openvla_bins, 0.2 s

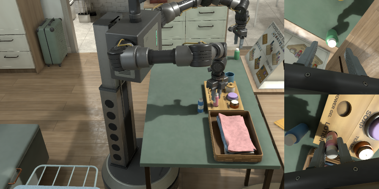R 403 16 1716, 6 83 56, 86 -33 40, 26. L 660 -344 2160, 6 82 56, -23 -54 81, 61. Base. Camera 1081, -6 -83 -56

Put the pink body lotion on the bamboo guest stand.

128 130 130 128 128 128 55 128 128 128 128 128 128 141 128 128 128
